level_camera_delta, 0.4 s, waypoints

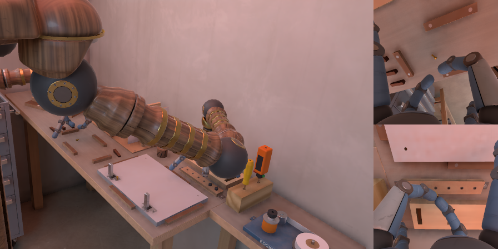R 152 764 1230, 2 100 2, 5 -2 100, 2, tips 0 -11 163, 137 0 165, 0 11 164, -134 0 168. L -450 749 1511, 0 100 0, 92 0 -39, 19, tips 0 20 163, 141 0 162, 0 -19 163, -143 0 160. Base. Camera 822, 4 41 91, 99 -10 0

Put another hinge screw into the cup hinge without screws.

R468434461522507488498t500502498i498500502m500496498r495500495 L500499499500500500499t500500500i504500496m500500500r497500497 B500500500
